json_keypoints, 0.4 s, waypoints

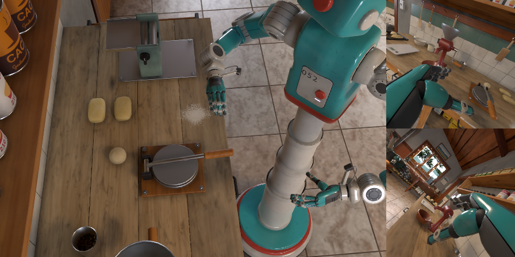R 262 -157 276, 44 56 -70, 56 44 70, 63, tips 10 -8 81, 14 69 82, 3 70 83, -8 70 80, -19 69 68. L 294 124 234, 6 -97 -25, -100 -7 2, 63, tips 10 8 81, 14 -69 82, 3 -70 83, -8 -70 80, -19 -69 68. Camera 811 231 1221, -40 -36 -84, -65 76 -2
{"right": {"points": [209.1, -224.0, 360.0, 238.7, -175.3, 246.4, 285.1, -138.3, 305.0], "thumb": [9.9, -7.6, 81.3], "index": [13.9, 69.4, 82.1], "middle": [2.6, 69.9, 82.7], "ring": [-8.3, 70.1, 80.3], "little": [-18.6, 68.7, 67.6]}, "left": {"points": [287.1, 239.5, 264.6, 252.5, 120.9, 234.9, 335.7, 126.3, 233.4], "thumb": [9.9, 7.6, 81.4], "index": [13.9, -69.4, 82.1], "middle": [2.6, -69.7, 82.7], "ring": [-8.3, -70.2, 80.2], "little": [-18.6, -68.6, 67.6]}}

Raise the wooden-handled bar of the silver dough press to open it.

{"right": {"points": [209.7, -224.1, 265.9, 239.2, -175.3, 152.4, 285.6, -138.3, 211.0]}, "left": {"points": [287.3, 239.2, 170.3, 252.8, 120.6, 140.5, 336.0, 126.1, 139.1]}}
